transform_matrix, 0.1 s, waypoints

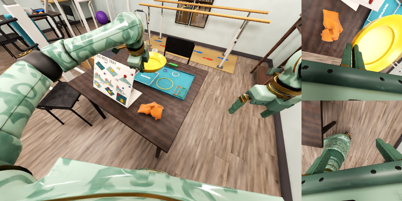R 385 -338 320, -1 0 -100, -1 -100 0, 110. L 554 117 354, 33 -5 -94, 93 -14 34, 4. Base. Head 8 52. Camera 127 10 660, 61 9 -79, 14 -99 0
right matrix: 1.000 -0.007 -0.008 0.385 -0.007 -1.000 -0.001 -0.338 -0.008 0.001 -1.000 0.320; gripper: 0.110
left matrix: 0.151 0.930 0.335 0.554 0.988 -0.144 -0.047 0.117 0.005 0.338 -0.941 0.354; gripper: 0.004
base: 0.000 0.000 0.000
head: 0.145 0.910

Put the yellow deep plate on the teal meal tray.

right matrix: 1.000 -0.007 -0.008 0.386 -0.007 -1.000 -0.001 -0.338 -0.008 0.001 -1.000 0.320
left matrix: 0.167 0.926 0.338 0.555 0.986 -0.158 -0.054 0.118 0.003 0.342 -0.940 0.354; gripper: 0.000
base: -0.015 -0.029 0.026
